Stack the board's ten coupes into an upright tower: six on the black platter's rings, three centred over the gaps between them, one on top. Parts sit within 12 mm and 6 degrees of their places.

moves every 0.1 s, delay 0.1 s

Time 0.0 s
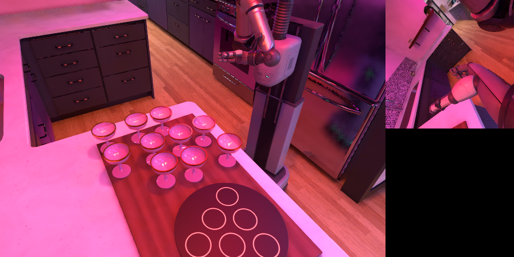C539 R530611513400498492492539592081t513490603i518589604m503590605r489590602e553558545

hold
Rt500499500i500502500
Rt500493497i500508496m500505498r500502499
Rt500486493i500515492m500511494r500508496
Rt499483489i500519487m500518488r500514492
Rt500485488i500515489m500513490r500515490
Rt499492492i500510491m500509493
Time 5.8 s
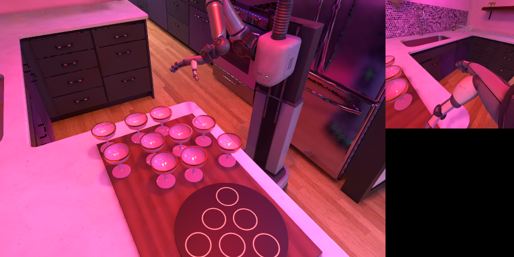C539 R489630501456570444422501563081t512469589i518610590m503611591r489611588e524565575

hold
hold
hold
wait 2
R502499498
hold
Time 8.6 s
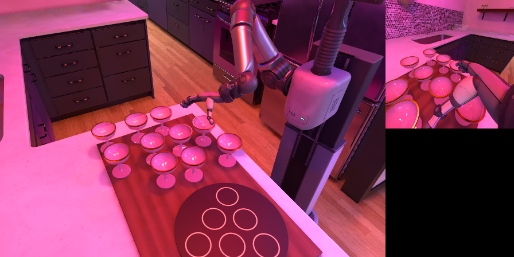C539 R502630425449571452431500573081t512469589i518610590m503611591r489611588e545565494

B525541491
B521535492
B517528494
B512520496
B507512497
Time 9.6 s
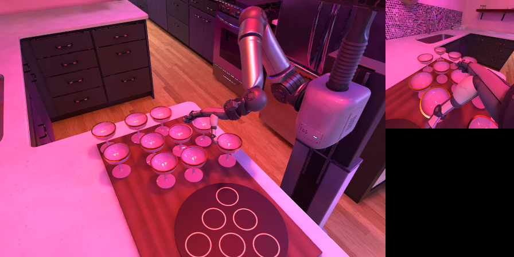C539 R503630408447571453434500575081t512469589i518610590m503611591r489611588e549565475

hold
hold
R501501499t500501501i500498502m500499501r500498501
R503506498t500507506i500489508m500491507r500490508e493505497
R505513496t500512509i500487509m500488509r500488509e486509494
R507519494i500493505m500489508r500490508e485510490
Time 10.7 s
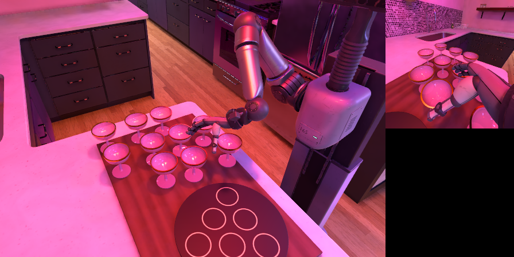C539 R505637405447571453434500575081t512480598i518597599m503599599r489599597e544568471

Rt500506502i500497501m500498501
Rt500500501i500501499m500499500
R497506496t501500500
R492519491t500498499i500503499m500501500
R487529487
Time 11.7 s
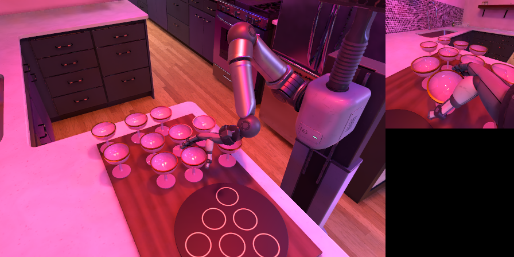C539 R500650400447571453434500575081t512482599i518597600m503597601r489598598e538573460

R500503499i500495503m500495503r500495503
Rt500503502i500494503m500495503r500494503
Rt500506502i500496502m500495502r500494502
Rt500501500i500499500m500494501r500494501
Rm500494500r500495500
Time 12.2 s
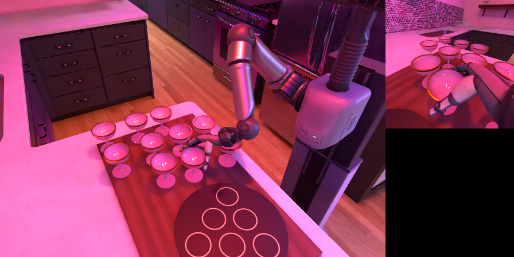C539 R500650400447571453434500575081t512486602i518592603m503589605r490589602e538574460

Rm500495500r500495500
Rm500494500r500495500
Ri500501500m500494500r500494500
Rm500495500r500495500
Rt500501500m500499500r500500501
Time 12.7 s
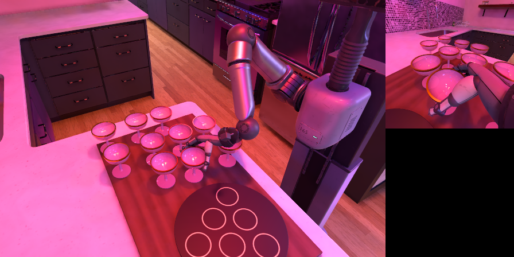C539 R500651400447571453434500575081t512485601i518593602m503582605r490581602e538574460

Rt500512504i500494502m500497501r500502500
Rt501524504i499487503m500494500
Rt501531504i499483504m500490500
Rt500527502m500489499
R501497499i499484503m501487499r500499500
R504488498i499483503
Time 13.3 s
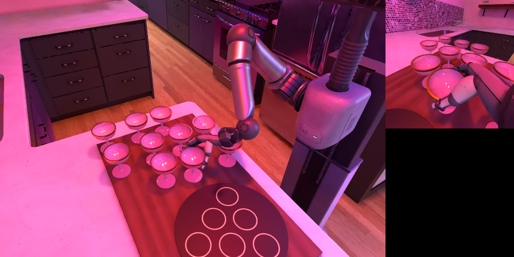C539 R500651400447571453434500575077t513495604i518590603m502581605r490582602e538574460

R506477494i499482504
R508467481500497501500
R509463465500493501500
R507468448500488500500
R504477436500485500500
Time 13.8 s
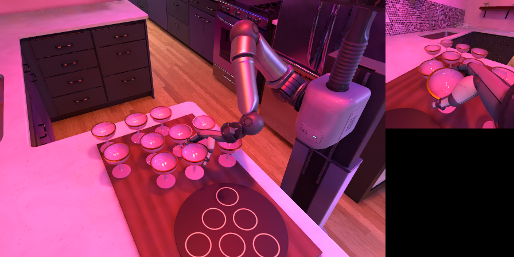C539 R501642395448571452432500573077t513496604i518591603m502581605r490582602e541571460

R502486429500484500500t499520501i499481504
R501491426500483500500
R502495425500483500500
R502498425499483500500
R501501427499484500500
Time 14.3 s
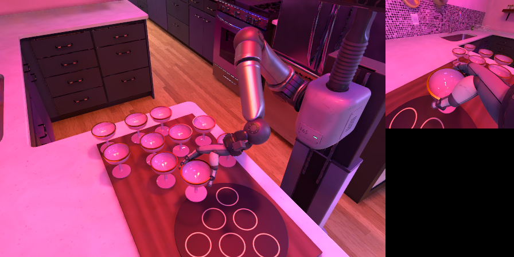C539 R502636367460571442418500557077t512496604i518590603m502581605r490581602e542573446

R501504431499486501500
R501508443
R502512458500495501500
R502510475
hold
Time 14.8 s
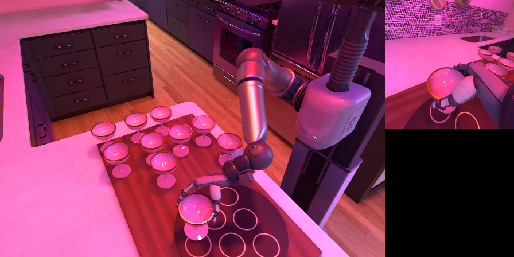C539 R502638341470571436409500542077t512496604i518590603m502581605r490581602e543583430

hold
Rt500519501i498480504
hold
hold
hold
hold
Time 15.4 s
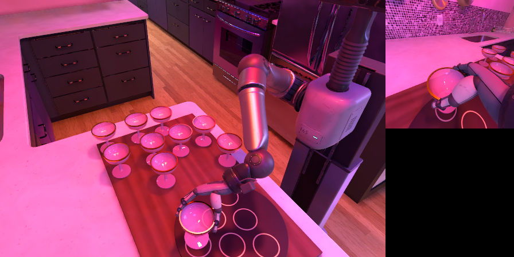C539 R503640338470571436409499541077t512496604i518590603m502581605r490581602e544585427

R501498502
hold
hold
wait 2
R502506499
R503514499t499518501i498480504m502487500
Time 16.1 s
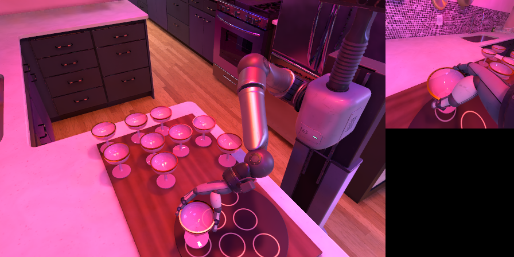C539 R503640339470571436409499541077t512496604i518590603m502581605r490581602e544584427

R503519498
R503519499
R502515500
R502512501
R501508500
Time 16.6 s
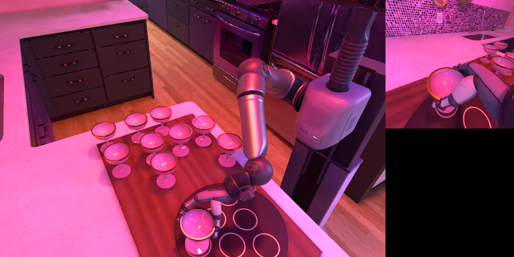C539 R503647338470571436409500542077t512496604i518590603m503581606r490581602e543588425

R501505500t499513502i498484504m502490500
Rt500504501i499495502m501496500
Rt500499500i500501500m500501500r500501500
Rt501500500i500502499m500502500r500503500
Rt500499500i500502498m500503500r500504500
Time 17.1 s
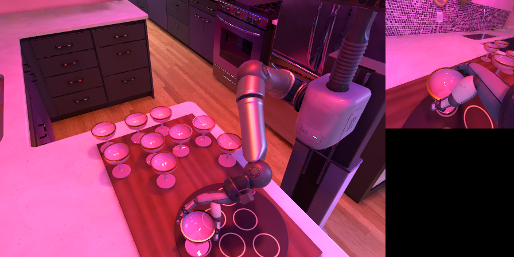C539 R503649338470571436409499541081t512493603i518593602m503582606r490582602e543588425

Rt500498500i500503498m500504500r500505500
Rt500489496i500510493m500512497r500511497
Rt501489496i500511493m501513496
Rt501493497i500506496m501509497
R503493504t500499500i500500501m501502499
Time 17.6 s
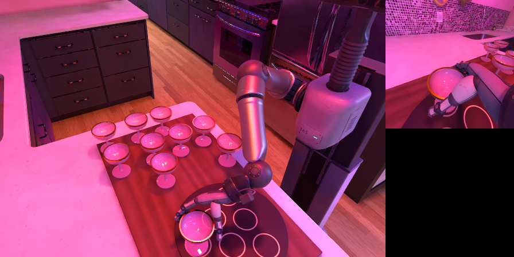C539 R503649338470571436409499541081t513483600i518603595m503595603r490593600e543588425

R505484510t500502500i500495503r500501500
R510475521500501500500i500494504m500498500
R516469535500504499500i500493504
R522469548500509499500i500495504
R527474558501516498500
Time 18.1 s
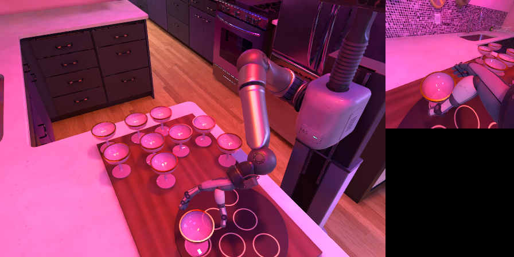C539 R506641345469571436410500544081t513485600i518597600m504595602r490595599e543582430

R530481563502521498500t500497498i500501499m500503498r500503498
R531487565502523498500t500497499
R531491566502524498500
R531494567502525498500
R531495568503525498500
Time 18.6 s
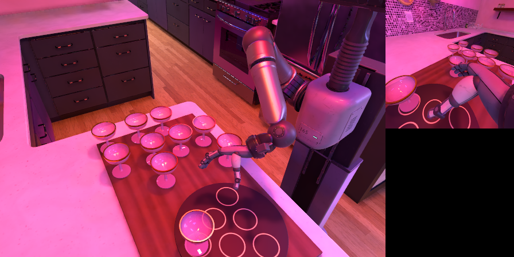C539 R519634374453573450428502569081t513482599i518597599m504597601r489598597e549569444

R530496568503525498500
R530497567503525498500
R530498567503525498500
R529500566503524498500
R528502564502522498500
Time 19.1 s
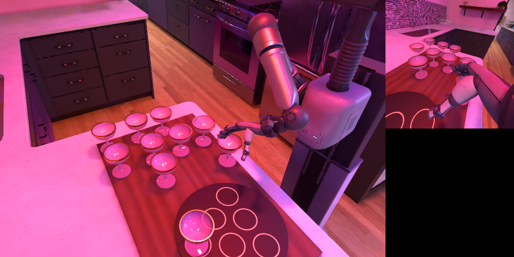C539 R529633399442575468452501588081t513482599i518597599m504597601r489598597e552564452

R524506557502517499500
R517509546501511499500
R511510532
R505507517
hold
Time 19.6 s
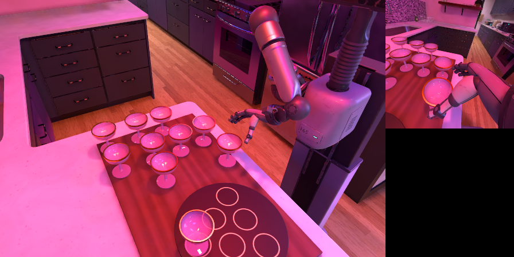C539 R537636419439576480469500595081t513482599i518597599m504597601r489598597e554561461

hold
R501500500
hold
R500502499
R493513496
R486525493
R482532492
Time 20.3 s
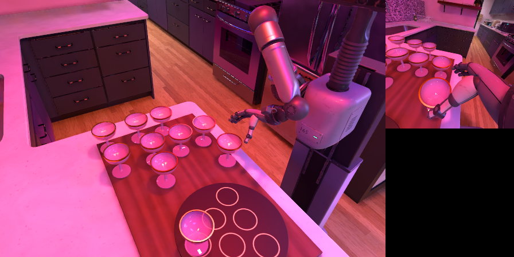C539 R537638420439577480470500595081t513482599i518597599m504597601r489598597e554562461

R483532493
R488524495
R493517497t500505503i500498502m500497503r500496502
R497509498i500497502m500496503r500495503
R498505499t500505503i500496503m500495503
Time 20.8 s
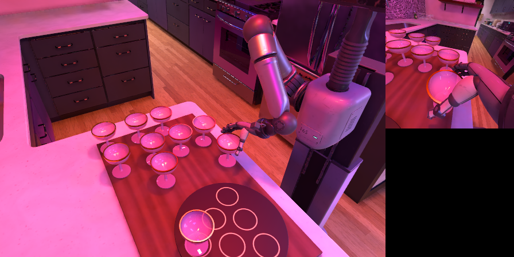C539 R531649418439577480470500595081t513482600i518597600m504597601r489598598e549566453

Rt500508503i500494503m500494503r500496503
Ri500495503m500494502r500496502
Rt500502500i500499500m500495501r500495502
Rt500501500i499499500m500495500r500494501
Rm500495500
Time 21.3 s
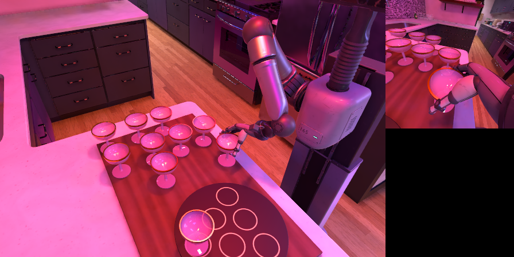C539 R530650418439577480470500595081t513488602i519595602m504588605r490590602e548566452

Rt500499500m500494500r500495500
Rm500494500r500495500
Rt500501500m500495500
Rt500509503i499494503m500499501r500496500
Rt500521505i499488504m500496500r500498500
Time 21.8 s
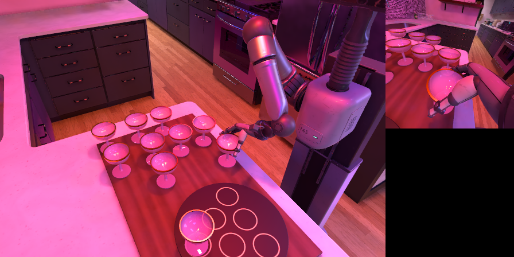C539 R530650418439577481470500595081t513484601i518593603m504582605r490582602e548566452

Rt500532505i499482505m500492500
Rt500534504i499481505m500489500
R500501500500500500500t500531503i498480505m500488500
R500501500t500529503i498479505
R500496499
R501487497
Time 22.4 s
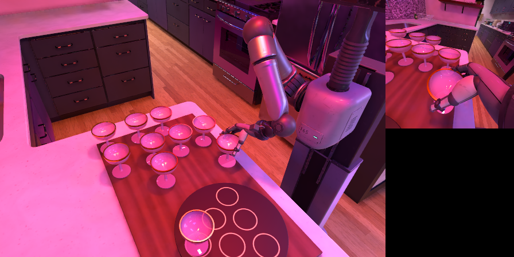C539 R530650418439577481470500595081t513491603i519591604m503582605r490581602e549566452

R501476488500499500500
R502466475500496500500
R503466460500493500500
R503472447500490500500
R503482438500488500500
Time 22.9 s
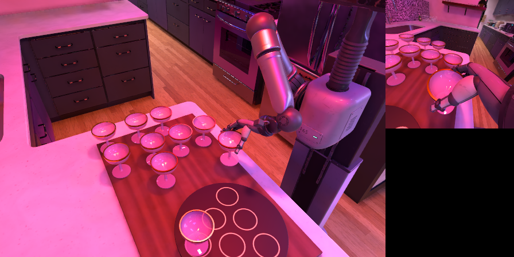C539 R530639407440577477464500593081t512491603i519591604m503582605r490581602e552564452

R503489433500486500500
R504493431500486501500
R504495431499486501500
R504497431499486500500
R503498431499485500500
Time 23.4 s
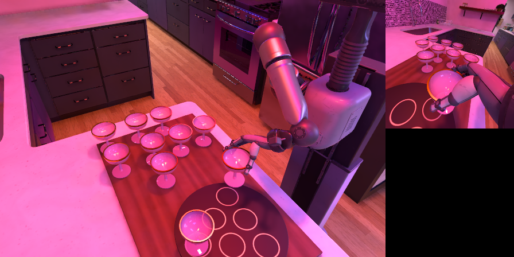C539 R531636379445577466447500585081t512491603i519591604m503582605r490581602e555568437

R503499431499485500500
R503500431500485500500
R502502432500486501500
R501504435500488501500
R500507443499491501500
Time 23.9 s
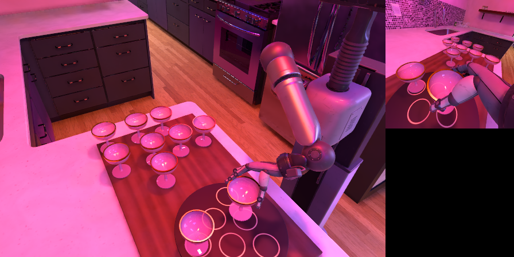C539 R532636353452577458433500574081t512491603i519591604m503582605r490581602e558575424

R498510455
R497509471499497500500e502524480
R497506485
hold
R500500499
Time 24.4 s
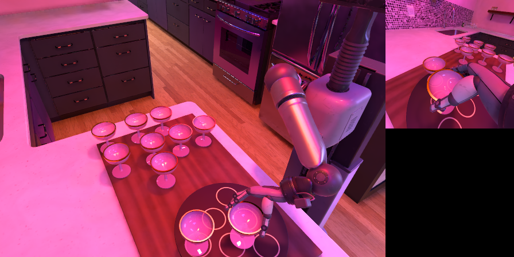C539 R531639338455577454428500570081t512491603i519591604m503582605r490581602e561585413

hold
hold
R493505499
R486510499
R485516499
R488518499
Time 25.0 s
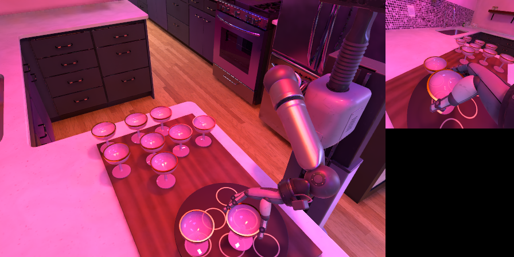C539 R529641338455577454428500570081t512491603i519591604m503582605r490581602e560587413

R494517499t500528503i497480505m502487500
R498514500e494510497
R500510500e492510498
R500506500t500521503i498485504m501491500e492509499
Rt500507502i499495502m500497500
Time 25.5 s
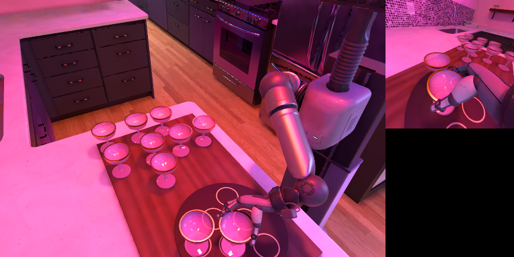C539 R526647337455577454428500570081t512491603i518591604m504582606r490581602e556592411

Rt500500501i500501500m500501500r500501500
R501500501t500499500i500503499m500503500r500503500
Rt500499500i500506497m500504500r500504500
Rt500499500i500504497m500505500r500505500
Rt500495497i499505496m500510497r500512497
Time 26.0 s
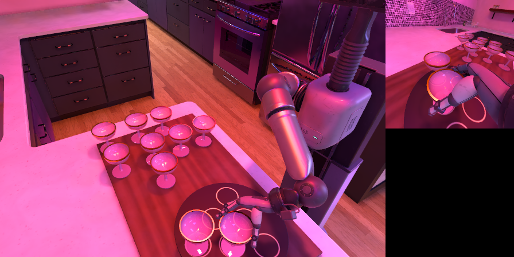C539 R526648338455577454428500570081t513485602i519594602m504585606r490584602e556592412

Ri499505495
Ri499506494
R502495503t500502500i500503497
R505486508t500503501i500498501
R507477520500501500500t500503501i500495504
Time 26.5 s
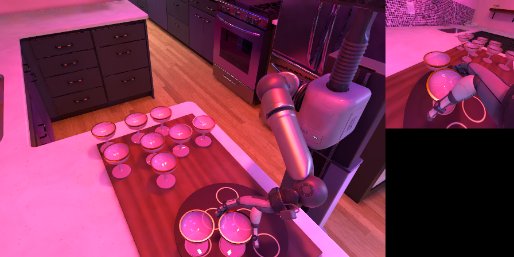C539 R526648338455577454428500570081t513481599i518599597m503594603r490595599e556592412

R507470535500503500500
R504471549500507501500
R501476559500512501500
R497483565500517502500t500498499i500502499m500503498r500503498
R495488567500520502500
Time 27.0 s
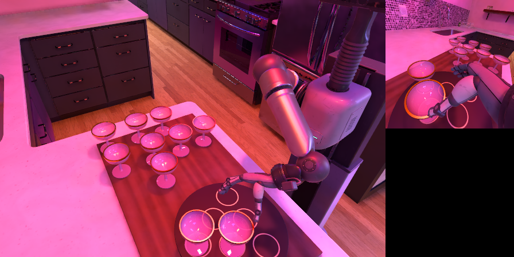C539 R528637354451576458434500575081t513484600i518595601m503594603r490595599e552579425

R494492568500521502500m500503498
R493494569500521502500i500501499e499476534
R493496570500521502500e501477535
R493496570499521502500e500479536
R493498569499521502500e496485537
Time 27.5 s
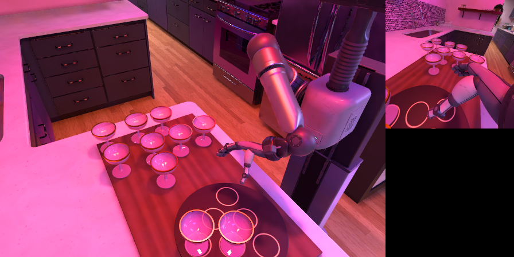C539 R525634380440574471455499589081t513482599i518597600m503598601r490598597e550571436

R492498569500521502500
R492499569500521502500
R492499569500521501500
R493500569500521501500
R493501568500521502500
